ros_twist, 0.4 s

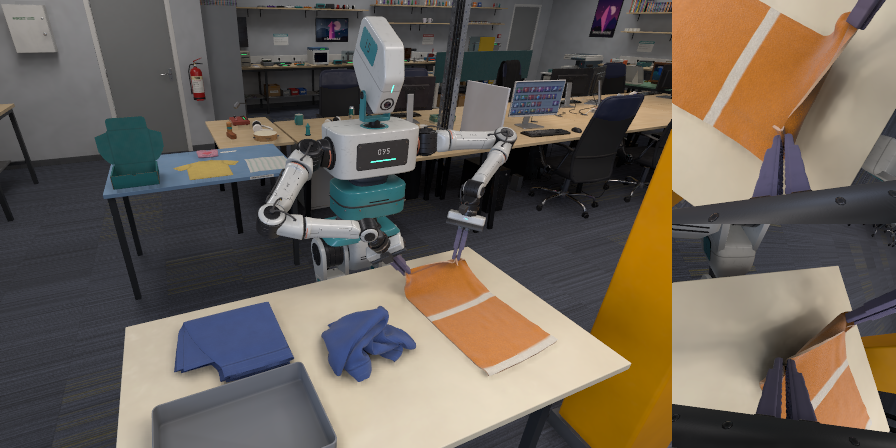R 334 11 854, -3 63 -77, 49 68 54, 6. L 326 239 855, 13 -22 -97, -75 -66 5, 4. Base. Camera 1303 -677 1635, -82 35 -46, 39 92 1

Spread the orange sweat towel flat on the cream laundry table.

right_twist: {linear: {x: -0.147, y: 0.003, z: -0.109}, angular: {x: -0.22, y: -0.13, z: 0.49}}
right_gripper: {position: 0.007}
left_twist: {linear: {x: -0.148, y: -0.002, z: -0.115}, angular: {x: 0.15, y: 0.19, z: -0.22}}
left_gripper: {position: 0.000}
cmd_vel: {linear: {x: 0.000, y: 0.000}, angular: {z: 0.000}}
